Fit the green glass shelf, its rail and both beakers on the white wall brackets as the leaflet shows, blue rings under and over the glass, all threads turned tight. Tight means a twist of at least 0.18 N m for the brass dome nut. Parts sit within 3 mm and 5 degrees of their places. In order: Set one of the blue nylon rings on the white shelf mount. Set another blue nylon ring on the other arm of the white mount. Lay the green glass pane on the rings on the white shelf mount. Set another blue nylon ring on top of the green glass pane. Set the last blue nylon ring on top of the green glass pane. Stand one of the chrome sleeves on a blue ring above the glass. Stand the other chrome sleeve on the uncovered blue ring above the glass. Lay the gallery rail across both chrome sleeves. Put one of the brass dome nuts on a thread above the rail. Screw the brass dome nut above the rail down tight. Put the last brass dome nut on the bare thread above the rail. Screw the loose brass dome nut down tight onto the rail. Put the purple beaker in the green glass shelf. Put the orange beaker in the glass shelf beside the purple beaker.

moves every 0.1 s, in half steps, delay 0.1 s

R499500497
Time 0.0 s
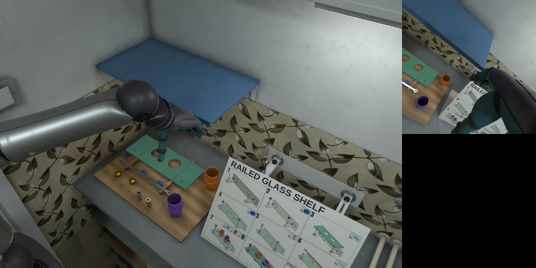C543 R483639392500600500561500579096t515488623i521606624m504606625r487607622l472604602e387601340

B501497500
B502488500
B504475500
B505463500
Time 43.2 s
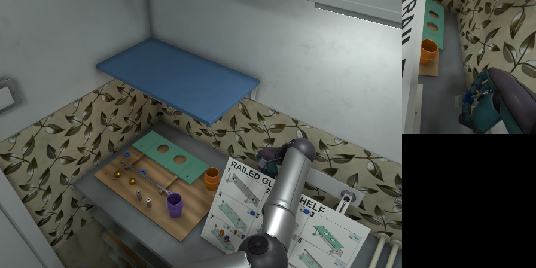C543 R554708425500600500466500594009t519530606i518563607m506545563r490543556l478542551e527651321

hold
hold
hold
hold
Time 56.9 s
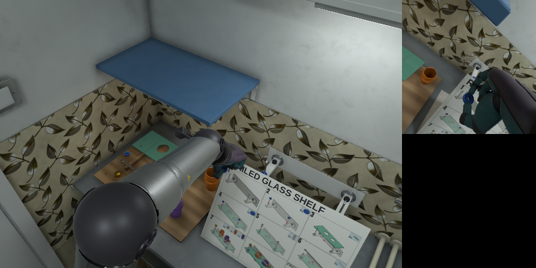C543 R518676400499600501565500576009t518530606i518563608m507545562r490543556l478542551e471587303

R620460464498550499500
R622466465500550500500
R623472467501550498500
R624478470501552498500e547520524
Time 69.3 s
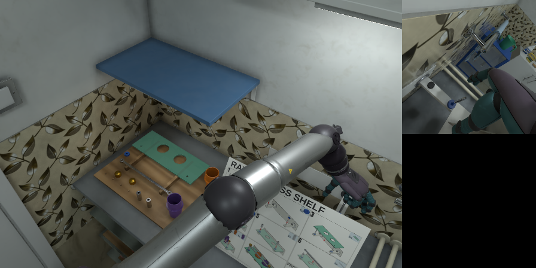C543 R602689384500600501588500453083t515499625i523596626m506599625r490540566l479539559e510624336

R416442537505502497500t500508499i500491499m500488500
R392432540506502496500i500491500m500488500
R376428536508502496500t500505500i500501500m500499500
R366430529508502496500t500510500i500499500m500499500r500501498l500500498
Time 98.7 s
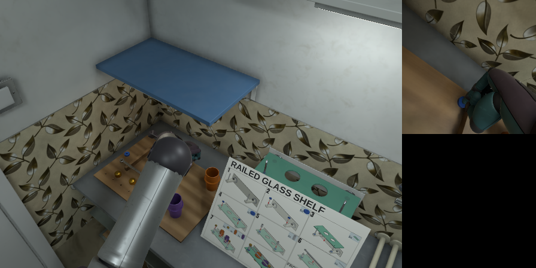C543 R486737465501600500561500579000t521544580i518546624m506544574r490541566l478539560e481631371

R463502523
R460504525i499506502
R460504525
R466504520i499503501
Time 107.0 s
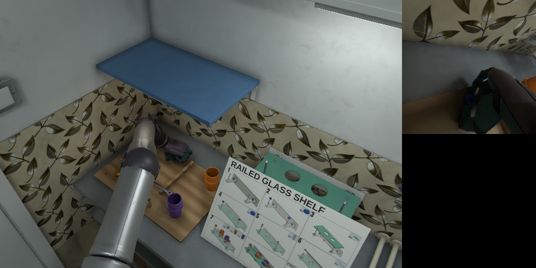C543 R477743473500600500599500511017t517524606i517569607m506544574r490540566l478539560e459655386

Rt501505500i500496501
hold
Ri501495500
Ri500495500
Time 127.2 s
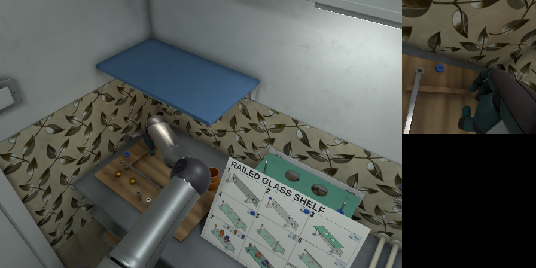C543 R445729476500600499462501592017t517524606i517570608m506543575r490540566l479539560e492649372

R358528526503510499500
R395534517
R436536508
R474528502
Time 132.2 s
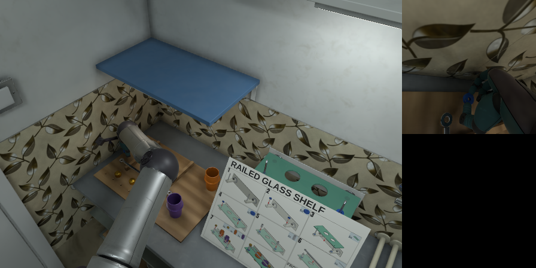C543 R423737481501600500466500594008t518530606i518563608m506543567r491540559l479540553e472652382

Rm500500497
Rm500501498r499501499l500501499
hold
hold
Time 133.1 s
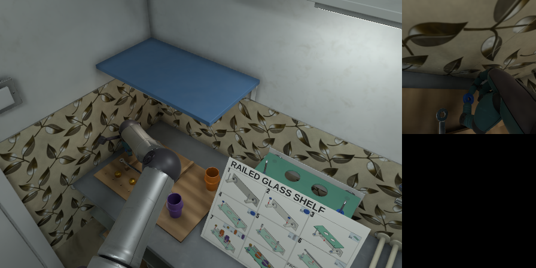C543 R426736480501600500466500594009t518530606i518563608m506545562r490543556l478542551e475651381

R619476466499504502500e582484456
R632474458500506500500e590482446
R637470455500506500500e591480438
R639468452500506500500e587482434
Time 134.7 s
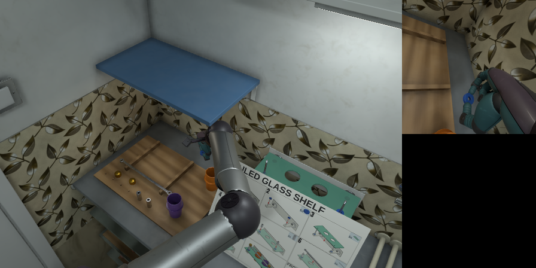C543 R505715455500600501471500596009t518530606i518563608m506545562r490543556l478542551e518646343

R621434441500496500500
R618432438500494500500e522504455
R615430435e518502458
R610426429e517500461
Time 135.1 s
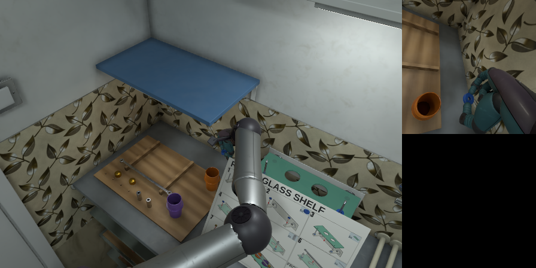C543 R524706447500600500469500595009t518530606i518563608m506545562r490543556l478542551e522646334

R608426429500496500500
R606424424
R599426424
R588440426
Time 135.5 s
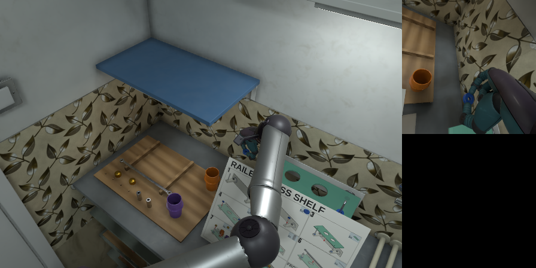C543 R541695436500600501467500594009t518530606i518563608m506545562r490543556l478542551e524646328

R572458436
R547486455
R523504474
R508512490
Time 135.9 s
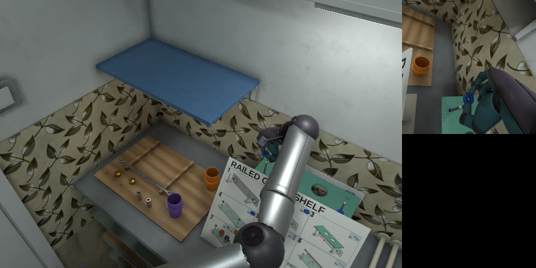C543 R554687426500600501467499594009t518530606i518563608m506545562r490543556l478542551e525644323

hold
hold
hold
hold
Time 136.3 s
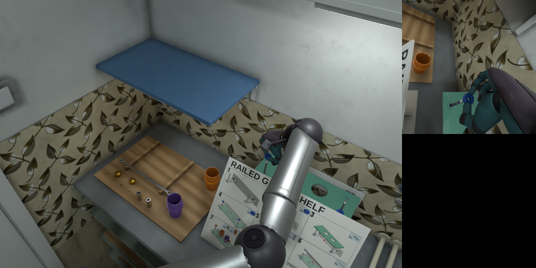C543 R555689425500600500467500594009t518530606i518563608m506545562r490543556l478542551e525645322

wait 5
R497500497
R495504496
R495508496
R497510497
R499512497
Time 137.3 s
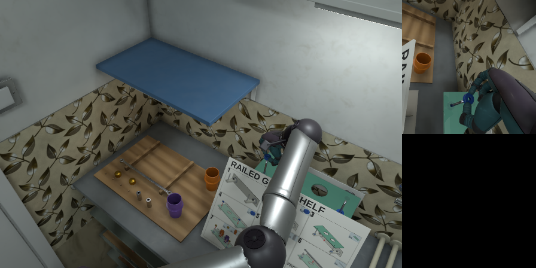C543 R554690425500600500467500594009t518530606i518563608m506545562r490543556l478542551e525645322

R498512499
R498512499
R498510499
R498510499
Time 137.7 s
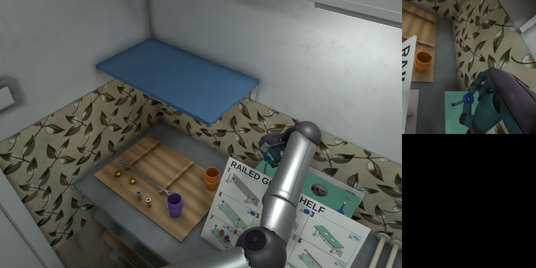C543 R554692425500600500467500594009t518530606i518563608m506545562r490543556l478542551e526645322

R496512499
R498496499
hold
hold
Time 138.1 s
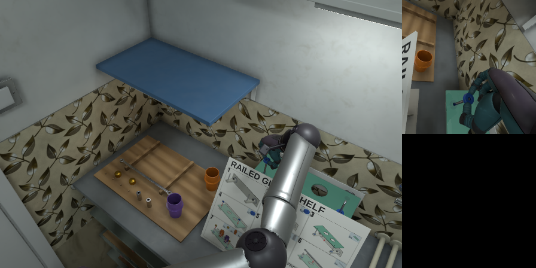C543 R554693425500600500467500594009t518530606i518563608m506545562r490543556l478542551e526646322

hold
hold
hold
R496494499
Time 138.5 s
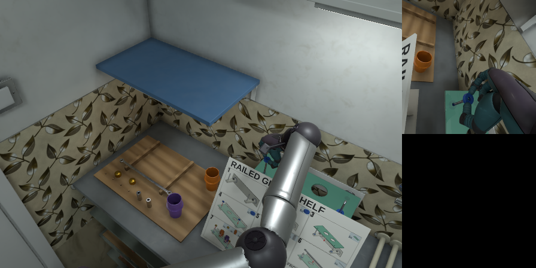C543 R555692425500600500467500594009t518530607i518563608m506545562r490543556l478542551e526645322

R496490499
R498488499
hold
hold
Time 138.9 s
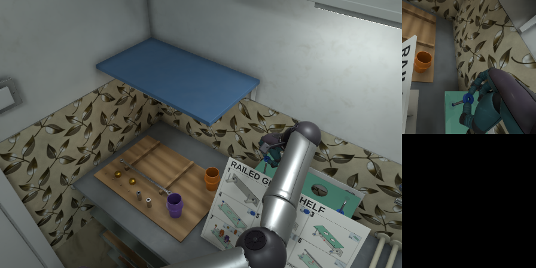C543 R554691425500600500467500594009t518530607i518563608m506545562r490543556l478542551e526645322

hold
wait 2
R499504497
R501508498
R501512498
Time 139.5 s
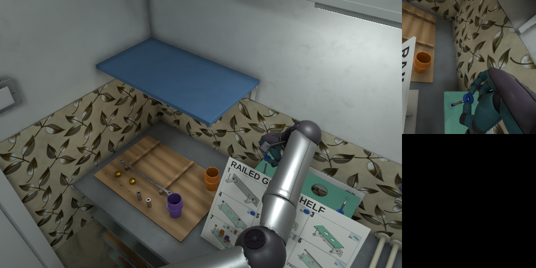C543 R554691425500600500467500594009t518530607i518563608m506545562r490543556l478542551e526645322

R498512499
R498512499
R498512499
hold
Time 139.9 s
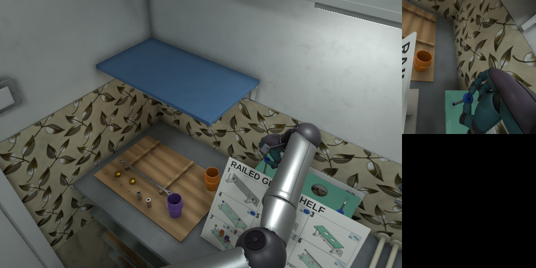C543 R555693425500600500467500594009t518530606i518563608m506545562r490543556l478542551e526646322

hold
R498498499
hold
hold
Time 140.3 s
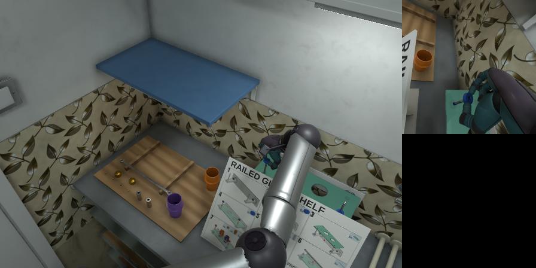C543 R555694425500600500467500594009t518530606i518563608m506545562r490543556l478542551e526646322

hold
hold
hold
R498508499
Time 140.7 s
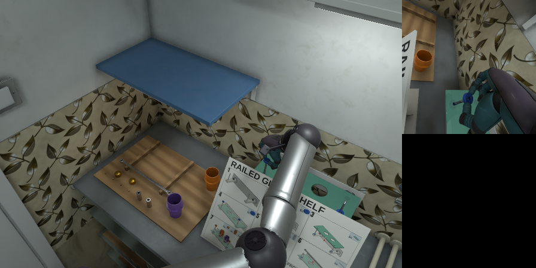C543 R555694425500600500467500594009t518530606i518563608m506545562r490543556l478542551e526646322

R498520499
R498540499
R498556499
R498564499
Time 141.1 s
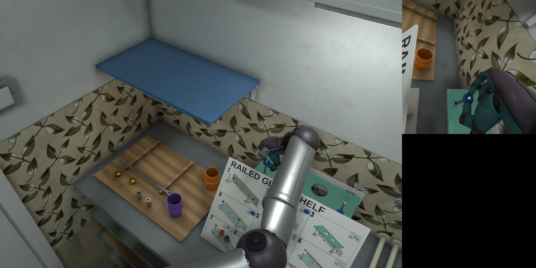C543 R555697425500600500467500594009t518530606i518563608m506545562r490543556l478542551e526647322

R498562499
R498548499
R498534499
hold
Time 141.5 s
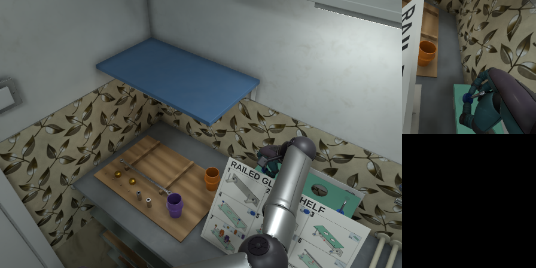C543 R555706425500600500467500594009t518530607i518563608m506545562r490543556l478542551e527651321

hold
hold
hold
Rt499502499
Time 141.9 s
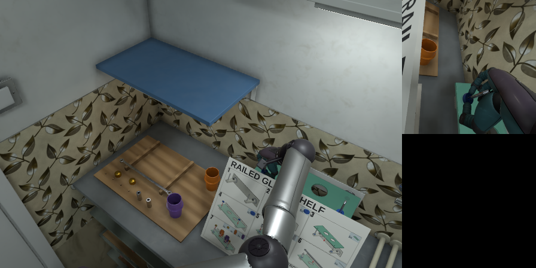C543 R555707425500600501467500594009t518530607i518563608m506545562r490543556l478542551e528652321

Rt500501500i500499500
Rt500499500i500501500
Rt500497500i500503500
Rt499495500i499505500
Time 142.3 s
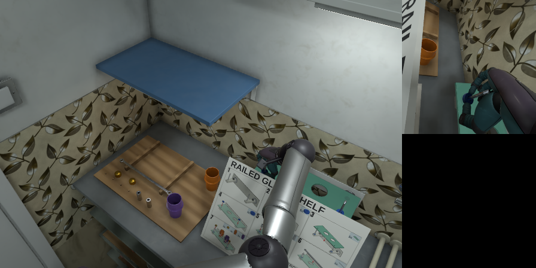C543 R555707425500600501467500594010t518529607i518564608m506545562r490543556l478542551e528652321

Rt499493500i499507499m500499505r500500503l500499501
Rt499496500i499505500m500498507r500499504l501498505
Rt500499500i500502500m500499508r500498507l500499504
Rm500500506r500499504l500499503
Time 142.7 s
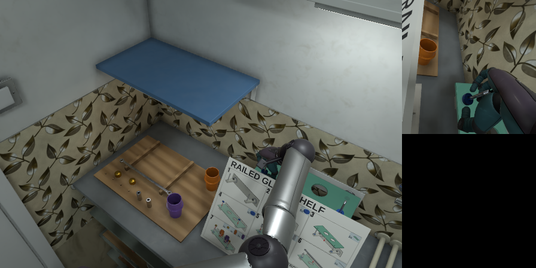C543 R555708425500600500467500594019t517522607i517570608m506544568r490542559l479540554e528652321

R499490497m500500505r500501503l500500502
R499480497r500500502
R499462497l500500502
R498446499r500500502
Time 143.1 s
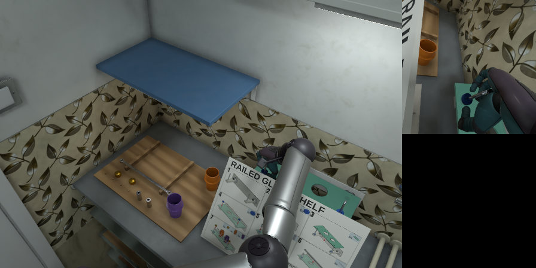C543 R555706425500600500467500594018t517523607i517570608m506543574r490541564l478540557e527651321

R498430499r500500502l500500502e492476510
R498424499r500499501
R498432499r500499501
R498442499l501499501
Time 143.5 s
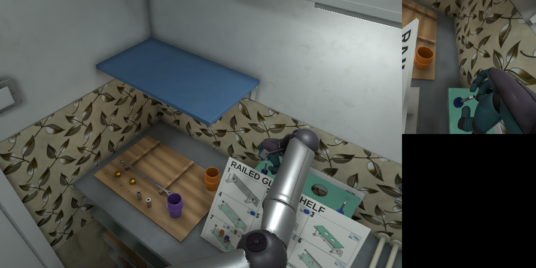C543 R555696425500600500467500594018t517523607i517570608m506543574r490541566l478540559e526648321

R496464499
hold
hold
hold
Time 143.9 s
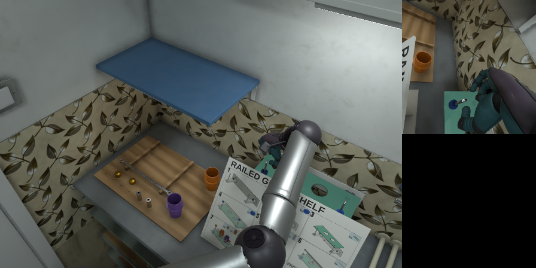C543 R555691425500600500467500594018t517523607i517570608m506543574r490540566l479539560e525645322

hold
R499498497
Rt500498504i499504506m500500505
Rt500489513i500515515m499505523
Rt502476516i503527516m498528543
Rt498469511i506528509m499552543
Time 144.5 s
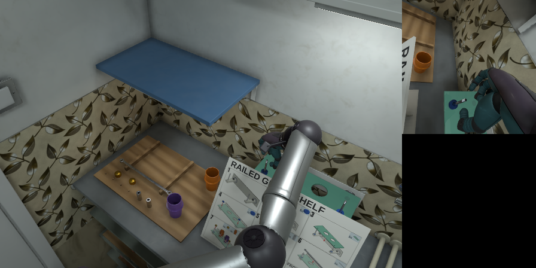C543 R555691425500600500467500594031t518517616i516581620m506545590r490540566l479539560e525644322

R498498499t498476504i506518502m501555526
Rt497489500i504507499m502537507
Rt499496499i502502499m501516500
hold
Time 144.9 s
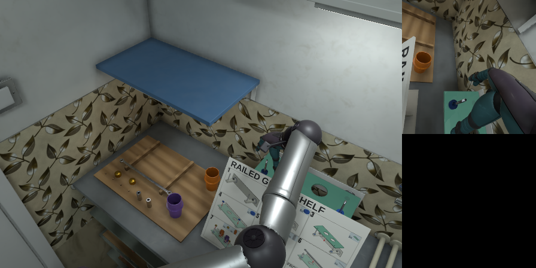C543 R555691425500600500467500594096t515489623i523603625m506603625r490540566l479539560e525644322

R496500499t500506501i501496500m501493500
R489506503t500516501i500491500m501488500
R478514509m500488500
R462524525500498500500t500511500i500496498m500488500
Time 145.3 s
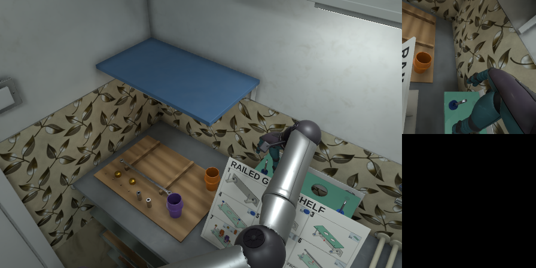C543 R554691425500600500467500594081t515499625i523594627m507596625r490540566l479539560e525644322

R444534540500496500500t500512500i500493499m500488500
R426542557500494500500t500514500i500490500m500488500
R411550571500494500500t500512500i500488500m500488500e492520548
R400552578500492500500t500510500i500489500m500488500e487522557
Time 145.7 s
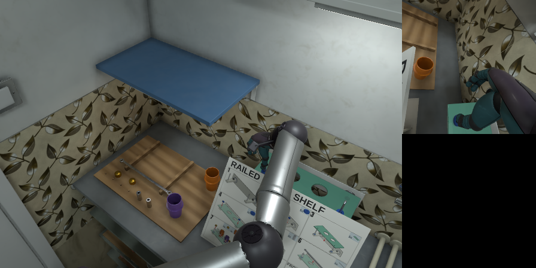C543 R546697432500600500465500594053t515515625i523584626m506582625r490540566l479539560e525645325

R392554582500492500500t500509500i500489500m500489500e483522562
R387554578500492500500t500503500i500489500m500495500e481522563
R383552577500492500500t500502500i500494500m500496500e478522566
R381552572i500499500
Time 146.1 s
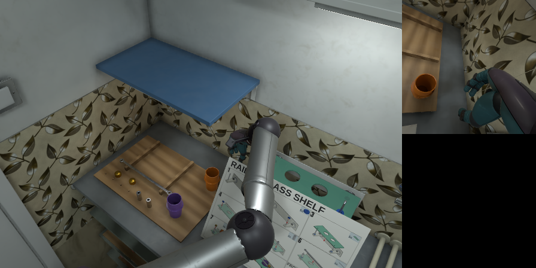C543 R530705444500600500461500592032t515523625i523570626m506570625r490540566l479539560e523648333

R378550567501494498500t500506499i500498499m500496499r500500498l500500498
R373550558500494500500t500502500m500499500r499500500l500500499
R370546549502494501500t500506499i500495499m500497499r500500499
R365544537t500499500i500500501m500501500r500500501l500500501e473502548
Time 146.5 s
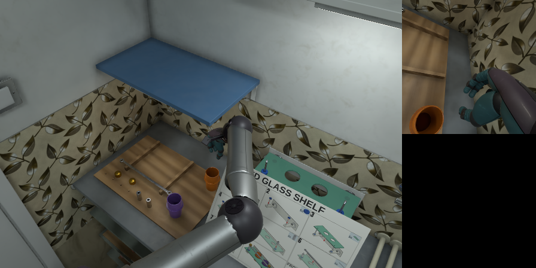C543 R511713455500600499458501591026t515526624i523568625m506567625r490540565l479539559e519650343

R361540525e475494538
R358534507e475480530
R357528492501502498500e473466523
R358520471500506500500e470444513
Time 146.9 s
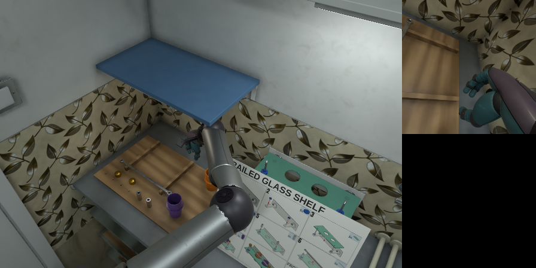C543 R490719459500600500457500590027t515526624i523568626m506568625r490540566l479539559e515649349

R362514453500508500500
R368508435500510500500
R375502420500512500500
R384496406500514500500
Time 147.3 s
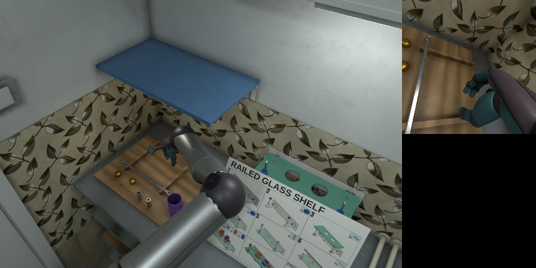C543 R469722453501600500461500592028t515525624i523568626m506568625r490540566l478539559e509639351

R391494396500516500500
R401492387499518502500e372354484
R410494383499518502500e336354485
R428502394499516502500e313374490
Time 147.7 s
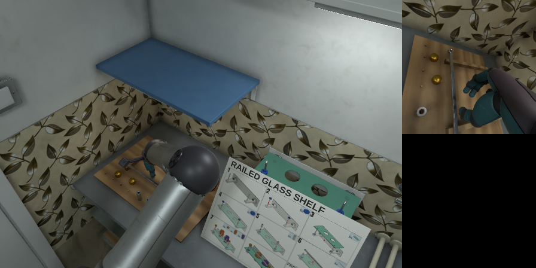C543 R452721438501600500468500595028t515525624i523568626m506568625r490540566l478539559e495617350

R444510409499514502500e302402499
R466516438e337442507
R484518465e388474513
R495516484500504500500e439494513
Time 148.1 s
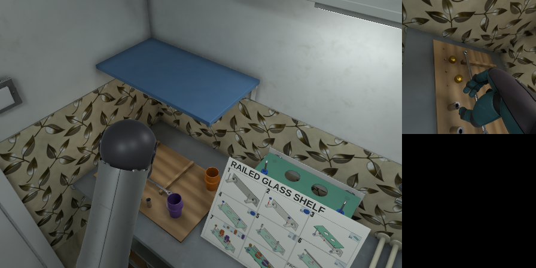C543 R443723425500600500475500597028t515525624i523568626m506568625r490540566l478539559e466600349

Re471500511
hold
hold
R501500496
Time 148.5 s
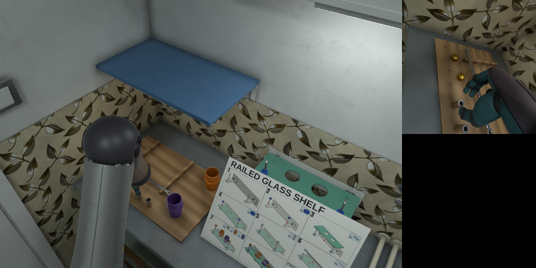C543 R443725424500600500476500597028t515525624i523568626m506568625r490540566l478539559e458599351

hold
hold
R501504496
R502512494
R502524494
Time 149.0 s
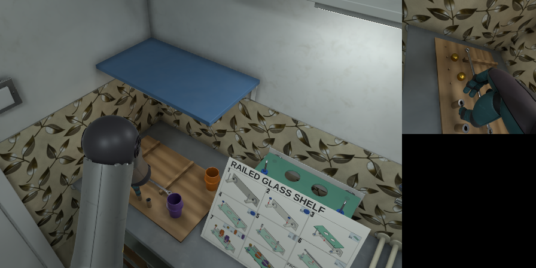C543 R443725424500600500476500597028t515525624i523568626m506568625r490540566l478539559e458599351

R502534494
R501540496
R501544496
R501538498
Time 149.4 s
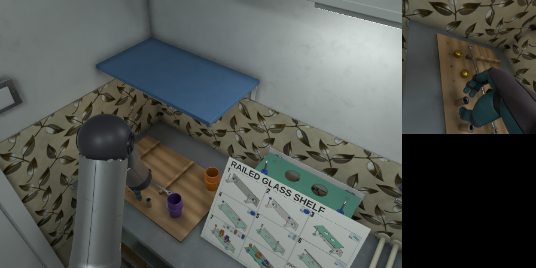C543 R443731423500600499476501597028t515525624i523568626m506568625r490540566l478539559e454601355

R501528496
R501516498
hold
hold
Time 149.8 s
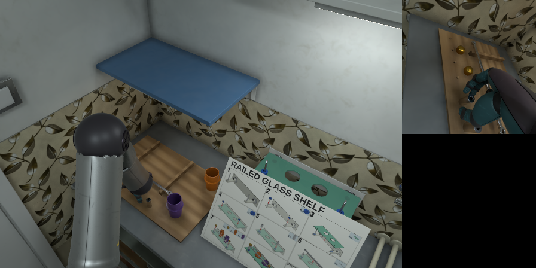C543 R443735423500600500476501597028t515525624i523568626m506568625r490540566l478539559e451604359

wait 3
R501498496
hold
hold
Rt500504500i500493499m500496500
hold
Rt500504500m500496500
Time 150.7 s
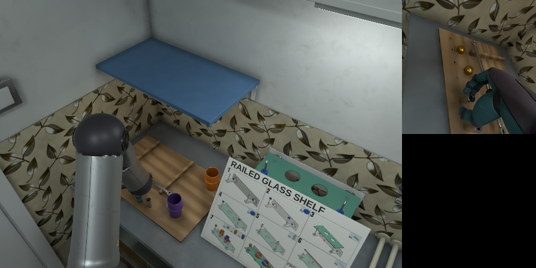C543 R444735423500600500476500597026t515526624i523567626m506567625r490540566l478539559e451604359

Rt500504500i500496500m500496500
Ri500496500m500496500
Rt500503500i500496500m500496500
Rt500504500i500501500m500496500
